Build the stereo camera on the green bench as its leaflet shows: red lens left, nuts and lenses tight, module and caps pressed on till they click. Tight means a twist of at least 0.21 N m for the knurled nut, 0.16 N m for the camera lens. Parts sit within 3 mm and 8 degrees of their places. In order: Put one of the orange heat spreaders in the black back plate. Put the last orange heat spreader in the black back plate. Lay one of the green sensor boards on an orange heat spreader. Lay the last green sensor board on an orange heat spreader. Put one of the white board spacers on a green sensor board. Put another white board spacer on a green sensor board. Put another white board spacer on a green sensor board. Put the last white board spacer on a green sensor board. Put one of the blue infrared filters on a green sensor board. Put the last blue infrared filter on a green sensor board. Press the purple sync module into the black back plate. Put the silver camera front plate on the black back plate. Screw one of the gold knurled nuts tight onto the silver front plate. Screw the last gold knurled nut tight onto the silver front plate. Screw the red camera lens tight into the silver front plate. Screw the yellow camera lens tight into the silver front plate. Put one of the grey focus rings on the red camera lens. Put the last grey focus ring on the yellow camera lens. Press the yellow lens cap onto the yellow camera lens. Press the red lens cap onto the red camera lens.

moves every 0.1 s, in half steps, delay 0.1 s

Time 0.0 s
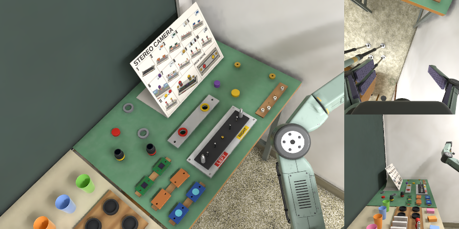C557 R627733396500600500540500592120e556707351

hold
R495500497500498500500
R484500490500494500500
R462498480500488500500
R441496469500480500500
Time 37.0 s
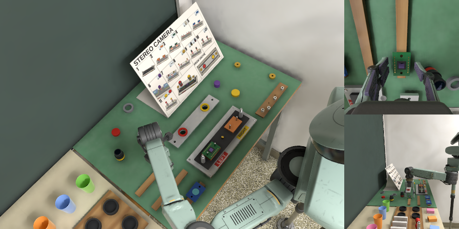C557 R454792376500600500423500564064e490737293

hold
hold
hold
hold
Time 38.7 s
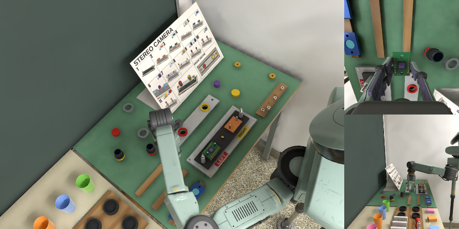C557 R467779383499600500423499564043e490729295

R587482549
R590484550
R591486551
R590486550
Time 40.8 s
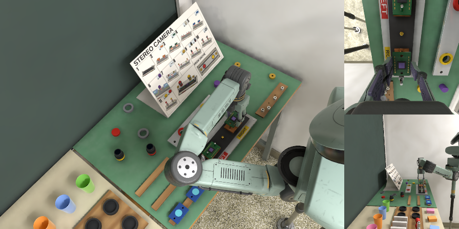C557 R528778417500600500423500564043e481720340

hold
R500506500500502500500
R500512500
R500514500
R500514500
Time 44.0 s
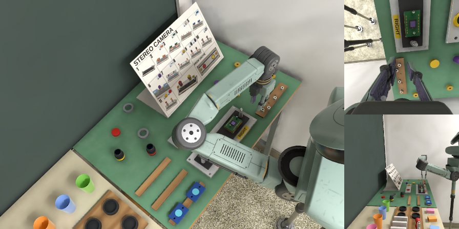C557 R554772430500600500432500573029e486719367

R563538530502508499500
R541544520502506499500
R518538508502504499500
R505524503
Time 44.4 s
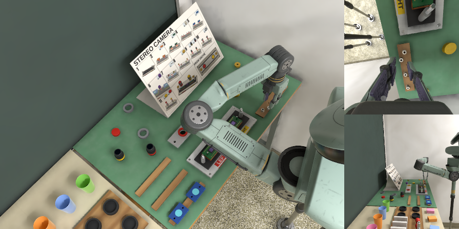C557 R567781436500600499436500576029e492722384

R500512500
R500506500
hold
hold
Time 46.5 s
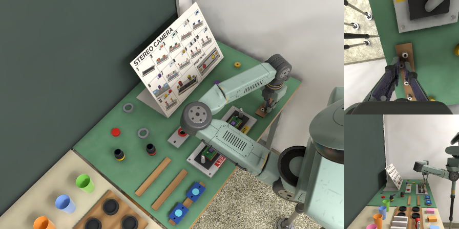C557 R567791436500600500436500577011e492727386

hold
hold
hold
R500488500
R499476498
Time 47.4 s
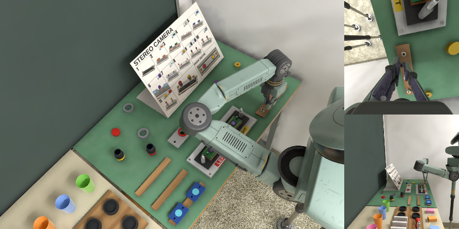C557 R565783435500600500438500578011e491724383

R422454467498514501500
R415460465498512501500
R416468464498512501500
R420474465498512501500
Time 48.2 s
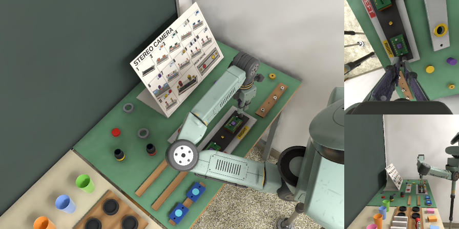C557 R534770422500600500452500588011e480727352

R493532498
R499522498
R500510500
R500504500
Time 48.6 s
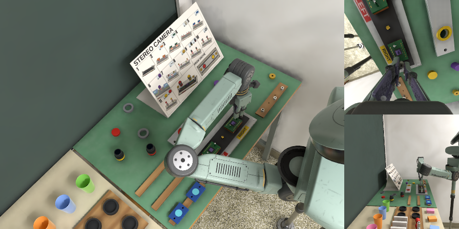C557 R532776421500600500453500588011e479727349

R500502500
R500502500
hold
hold
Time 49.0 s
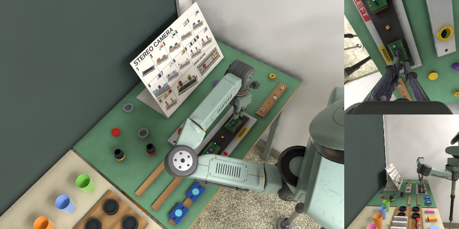C557 R532777421500600500453500588011e479728349

hold
R503506500
R503514500
R500514500
R500514500
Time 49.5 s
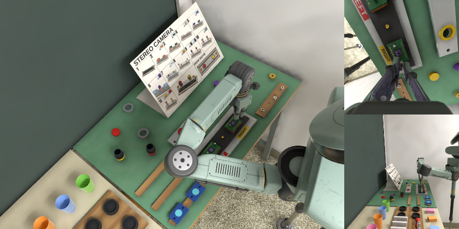C557 R532779422500600500453500588011e479728349

R500520500
R500526500
R500520500
R500514500
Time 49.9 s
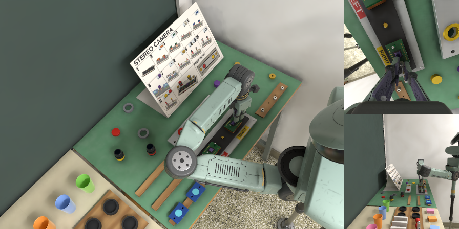C557 R532783421500600500453500588011e478730349

R500508500
hold
hold
R500500500500500500515
R500500500500500500509
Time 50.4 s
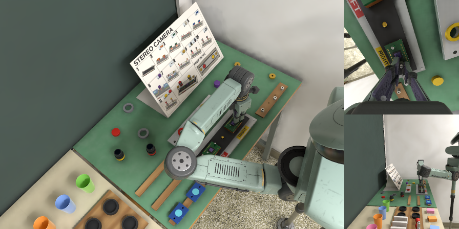C557 R532784421500600500453500588011e478731349

hold
hold
hold
hold
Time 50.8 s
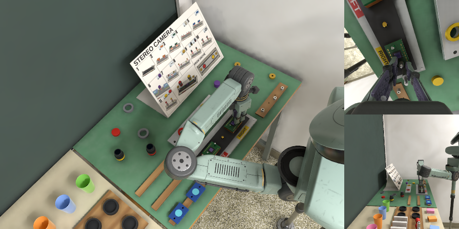C557 R532785421500600500453500588020e478731349

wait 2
R500488500
R500472500
R500452500
R501440502
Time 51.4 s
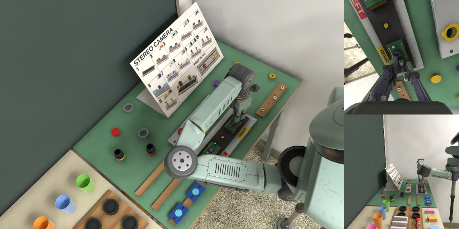C557 R532780421500600500453500588020e478730349

R510442505500498500500
R522456513500496500508
R542472527498494501500
R564488540498492501500
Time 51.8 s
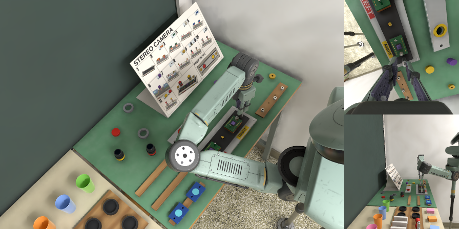C557 R536769424500600500451500587023e481723351

R580502550500490500500
R588510554502488499500e537482592
R589516555502488499500e537512605
R588522554502490499500e540520602
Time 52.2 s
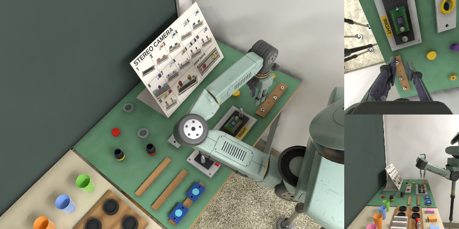C557 R553769435500600500444500583028e488717370

R585530553502490499500e548506590
R579534549503490500500e551502578
R561542537502492499500
R541546526502492499500
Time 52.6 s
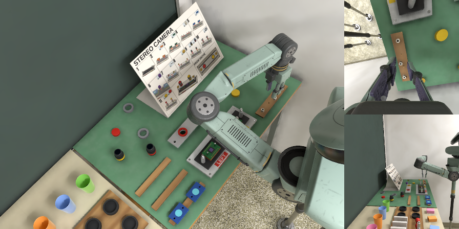C557 R571776446500600500438500579028e498719390

R519536513
R505524503
R500512500
R498506501
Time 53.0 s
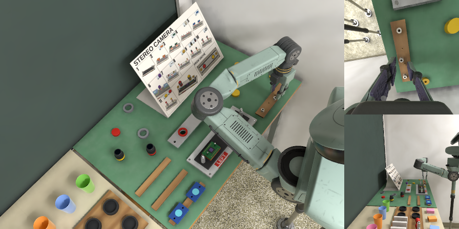C557 R575783448500600500436500577028e501722396

hold
hold
R499500498
hold
R500500500
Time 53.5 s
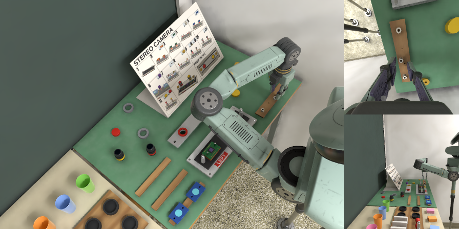C557 R575784448500600500436500577028e501722396

hold
R500502500
R500510500
R500518500
R500528500
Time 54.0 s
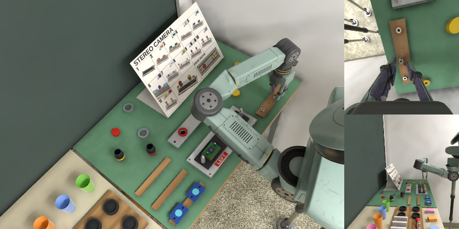C557 R575785448500600500436500577028e501723396

R502532499
R503526500
R500516500
R500506500
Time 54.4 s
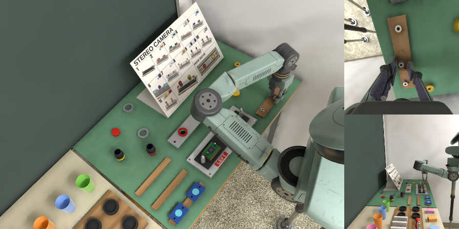C557 R575791448500600500436500577028e501725397

hold
R500500500500500500479
hold
hold
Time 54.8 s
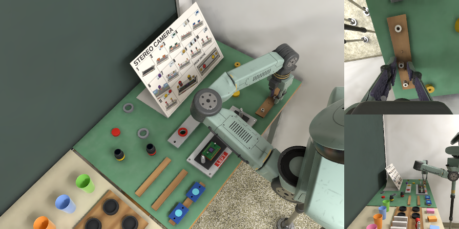C557 R575791448500600500436500577024e501726397

hold
hold
hold
hold
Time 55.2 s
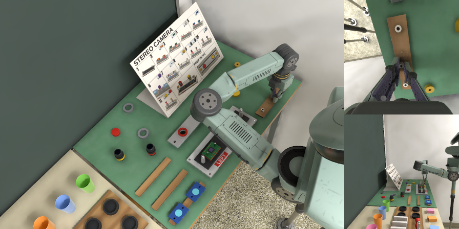C557 R575791448500600500436500577010e501726397

hold
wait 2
R500488500
R499472498500498500500
R488456492
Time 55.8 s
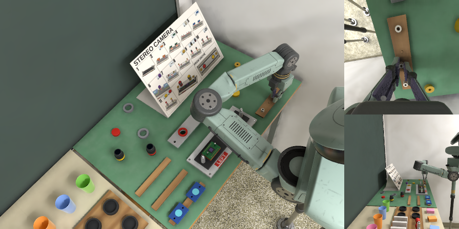C557 R575790448500600500436500577010e501725397

R474448482500496500500
R454448468500494500500
R434452454498492501500
R421460444500492500500
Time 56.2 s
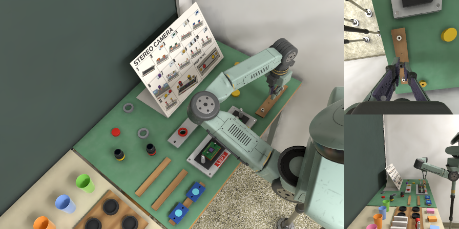C557 R569780444500600501434500575010e497720390

R414468439499494498500
R411474439497494500500
R411478439498492501500
R414482439498492501500
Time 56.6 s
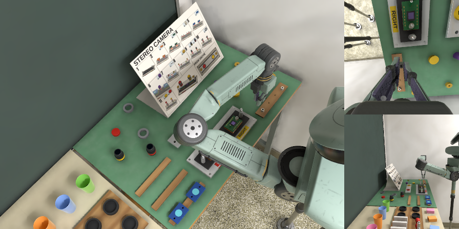C557 R551772431500600501430500571010e486720369

R414486439498492501500
R417496442498492501500
R427508449497494500500e482536421
R446524462497496500500e487536442
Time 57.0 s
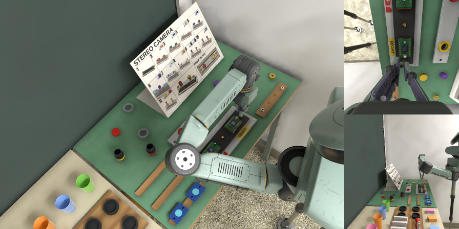C557 R533769418500600501426499567010e480723346

R466534476498496501500
R482532489
R495522497
R500514500
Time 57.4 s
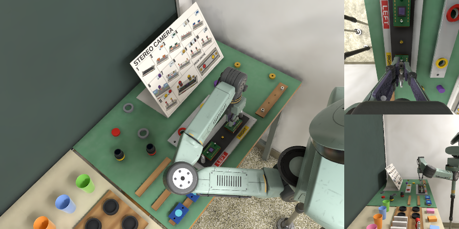C557 R524775412500600500424500565010e478729336

hold
R498502501
hold
R500502500
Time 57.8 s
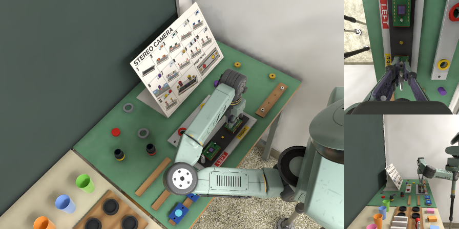C557 R524777412500600500424500565010e478730336

hold
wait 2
R502506499
R500512497
R499514498
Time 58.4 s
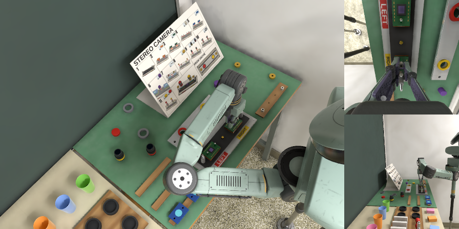C557 R524778412500600500424500565010e478731336

R499514498
R500518500
R500524500
R500522500
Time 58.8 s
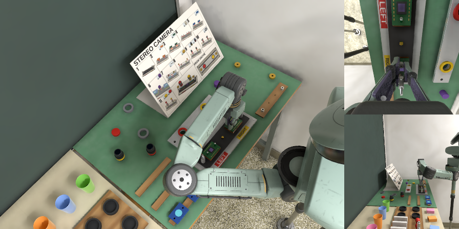C557 R524781412500600500424500565010e477732336

R500516500
hold
hold
hold
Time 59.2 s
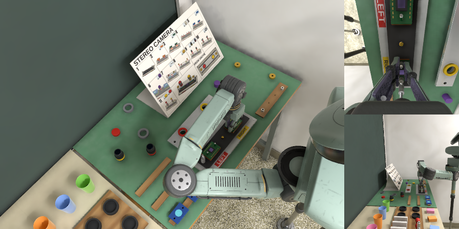C557 R524785412500600500424500565010e477734336

R500500500500500500510
hold
hold
hold
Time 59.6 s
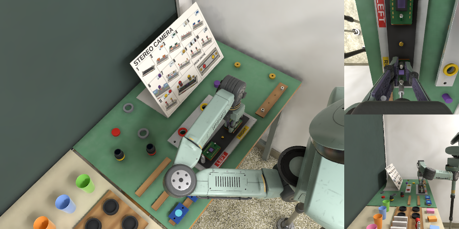C557 R524785412500600500424500565020e477734336

hold
hold
R500486500
R502472499500498500500
R505456503500492500500
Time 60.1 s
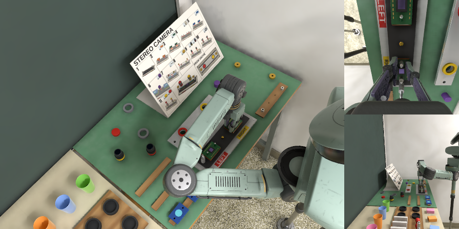C557 R524782412500600500424500565020e477733336

R513448510500486500508
R534454521500478500500
R554468533500472500500
R570482542500466500500
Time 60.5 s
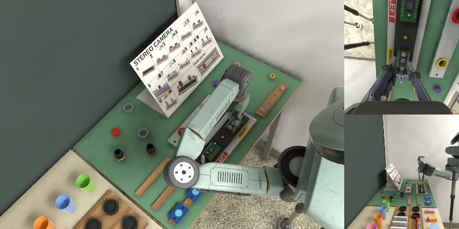C557 R529773415500600500416500554026e479726339

R576494546500464500500e522462581
R580502547502464499500e519492597
R580508547502464499500e521502598
R576520546502464499500e521516595
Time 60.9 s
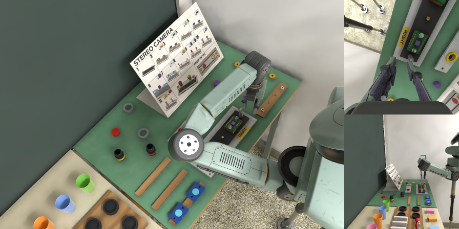C557 R546772425500600500405500530028e484718358

R569530541502464499500e525514584
R550540531502470499500
R531544518502476499500
R514538507502484499500
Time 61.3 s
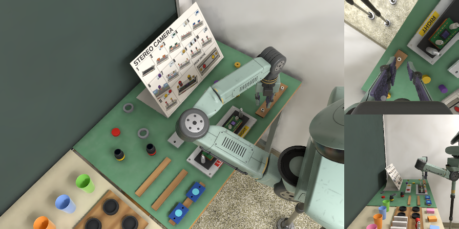C557 R559779433500600500400500506028e489720375

R504526502
R500514500500498500500
hold
hold
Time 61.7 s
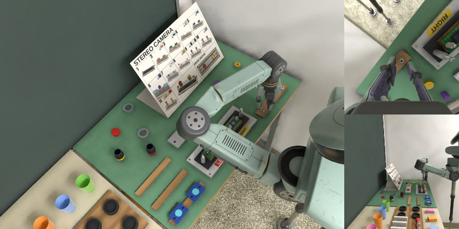C557 R560784434500600500400500500028e490721378

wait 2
R498510501
R498520501
R500530500
R500532500
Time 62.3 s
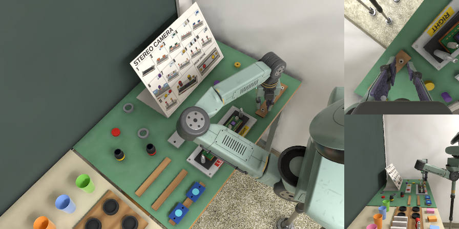C557 R560786434500600500400500500028e489722378

R500524500
R500516500
hold
hold
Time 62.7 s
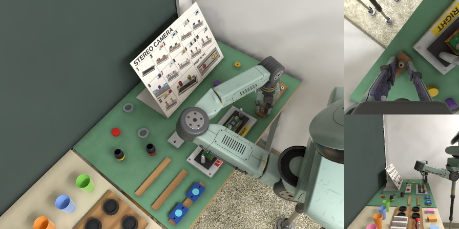C557 R560791434500600500400500500028e489724379

R500500500500500500479
hold
hold
hold
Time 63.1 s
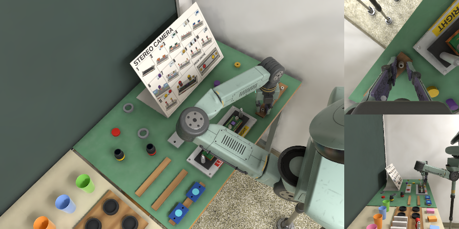C557 R560791434500600500400500500021e489724379

hold
hold
hold
hold
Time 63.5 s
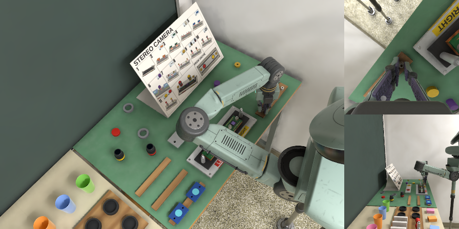C557 R560791434500600500400500500011e489724379

hold
hold
R500488500
R499474498500502500500
R492454494500508500500
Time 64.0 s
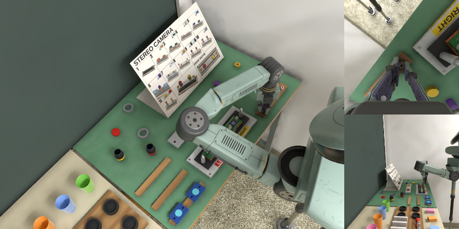C557 R560790434500600500400500500011e489724379

R483440486500514500500
R465440472500520500500
R448446460500524500500e474506436
R433458449497524500500e468518422
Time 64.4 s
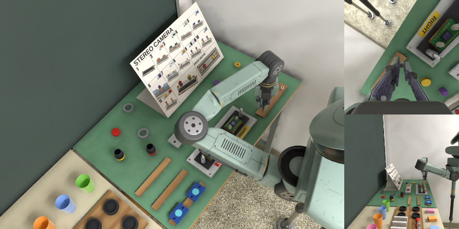C557 R556779430500600501401500511011e487720371

R425468440497526500500e469522411
R421478439498526501500e469532405
R421484439498526501500e477532406
R420486437498526501500e490510390
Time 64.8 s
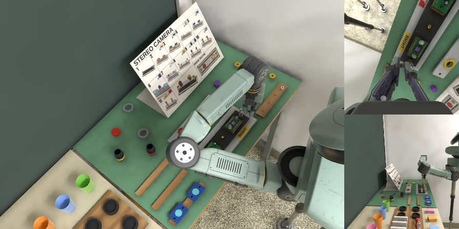C557 R540771418500600501404500529011e480726352

R420486437498526501500e505488383
R420488437498526501500e513488383
R420494437498526501500e522490387
R428508443498524501500e523498401
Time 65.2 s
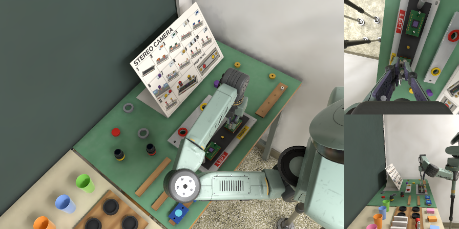C557 R523768405500600501412500548011e480726327

R440518451498520501500e525500418
R456530467498518501500e514512443
R472538479500514500500e505524466
R488532492500508500500
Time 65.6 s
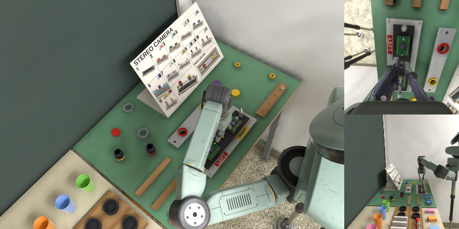C557 R509772394500600500421500561011e484728309

R496522495
R500512500498502501500
R500506500
R500502500500500500500
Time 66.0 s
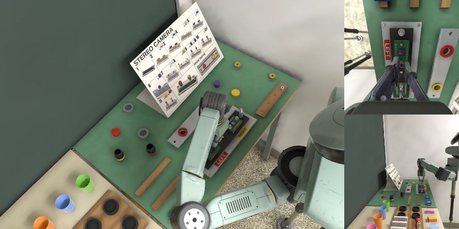C557 R508777393500600500424500565011e484731307

hold
hold
hold
hold
R500508500
